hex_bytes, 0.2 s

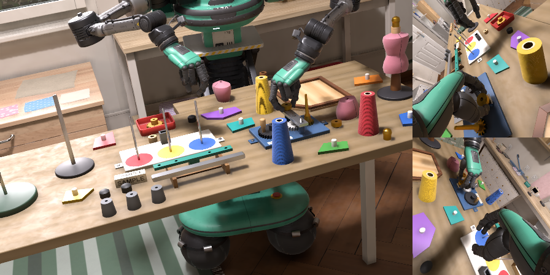R -110 531 1481, 0 100 0, 78 1 -63, 30, tips 15 24 125, 24 69 125, 6 69 126, -10 40 66, -22 39 60. L 143 608 1456, -1 100 0, 95 1 32, 21, tips 15 -29 124, 24 -65 125, 6 -66 125, -10 -43 56, -22 -42 51. Camera 671, -6 42 91, 99 14 0

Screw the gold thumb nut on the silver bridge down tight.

800800800800800800AFA8008008008008008008008008008008008008008008007F980180A7FD7FAD1BEF88007D17ED7F58167F880180F7FF800800800800800800
